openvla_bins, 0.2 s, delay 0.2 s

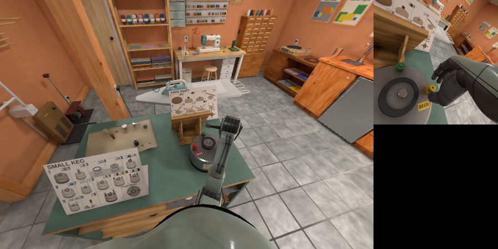R 219 76 792, 0 70 71, 40 -65 64, 37, tips 19 28 148, 31 84 150, 8 85 150, -13 49 80. Base. Head 21 45. Camera 817, 0 -71 -71

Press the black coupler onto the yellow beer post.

95 122 122 129 108 109 83 128 128 128 128 128 128 128 128 128 128 128 128 128 128 128 128 128
